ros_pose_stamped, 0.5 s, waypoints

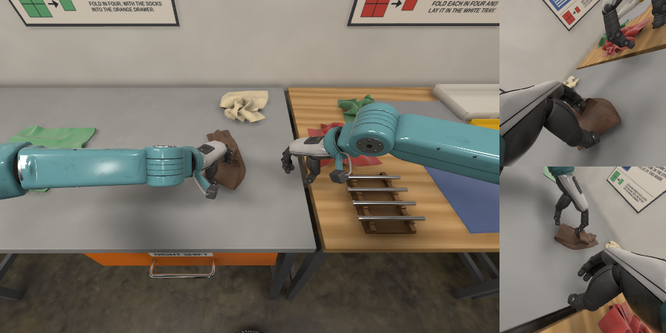R 510 -123 892, 0 0 -100, 71 71 0, 40, tips 15 19 124, 21 74 125, 4 74 125. L 545 80 866, 22 -9 -97, -89 40 -23, 55, tips 15 -11 124, 21 -82 125, 4 -82 125. Base. Head 0 49. Camera 163 0 1317, 66 0 -75, 0 -100 0
right_pose: {position: {x: 0.5103, y: -0.1235, z: 0.8924}, orientation: {x: 0.384, y: 0.923, z: 0.001, w: 0.000}}
right_gripper: {position: 0.0399}
right_thumb: {thumb_x: 0.0150, thumb_y: 0.0193, thumb_z: 0.1243}
right_index: {index_x: 0.0211, index_y: 0.0743, index_z: 0.1254}
right_middle: {middle_x: 0.0040, middle_y: 0.0741, middle_z: 0.1251}
left_pose: {position: {x: 0.5455, y: 0.0795, z: 0.8663}, orientation: {x: -0.541, y: 0.833, z: -0.097, w: 0.067}}
left_gripper: {position: 0.0554}
left_thumb: {thumb_x: 0.0151, thumb_y: -0.0113, thumb_z: 0.1245}
left_index: {index_x: 0.0213, index_y: -0.0816, index_z: 0.1252}
left_middle: {middle_x: 0.0037, middle_y: -0.0818, middle_z: 0.1250}
base: {forward: 0.0000, left: 0.0000, turn_left: 0.000}
head: {pan: 0.001, tilt: 0.850}

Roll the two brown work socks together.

right_pose: {position: {x: 0.5104, y: -0.1235, z: 0.8922}, orientation: {x: 0.384, y: 0.923, z: 0.001, w: 0.000}}
right_gripper: {position: 0.0400}
right_thumb: {thumb_x: 0.0152, thumb_y: 0.0199, thumb_z: 0.1242}
right_index: {index_x: 0.0211, index_y: 0.0744, index_z: 0.1254}
right_middle: {middle_x: 0.0041, middle_y: 0.0742, middle_z: 0.1248}
left_pose: {position: {x: 0.5422, y: 0.0796, z: 0.8394}, orientation: {x: -0.521, y: 0.852, z: -0.046, w: 0.031}}
left_gripper: {position: 0.0550}
left_thumb: {thumb_x: 0.0149, thumb_y: -0.0118, thumb_z: 0.1245}
left_index: {index_x: 0.0213, index_y: -0.0818, index_z: 0.1253}
left_middle: {middle_x: 0.0037, middle_y: -0.0819, middle_z: 0.1250}
base: {forward: -0.0001, left: 0.0000, turn_left: 0.000}
